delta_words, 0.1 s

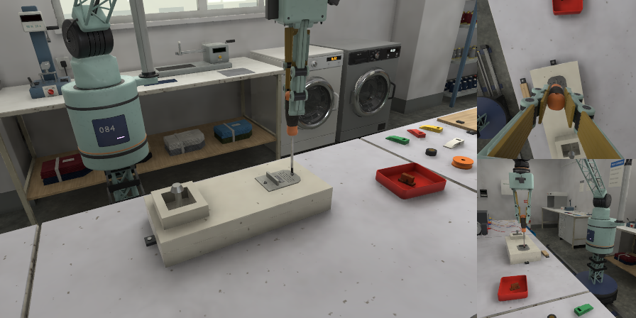R 113 209 686, 0 100 0, 9 0 -100, 31. Camera 461, -2 45 89, 100 5 0

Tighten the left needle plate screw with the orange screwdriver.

R down 1 ccw 20 close 31
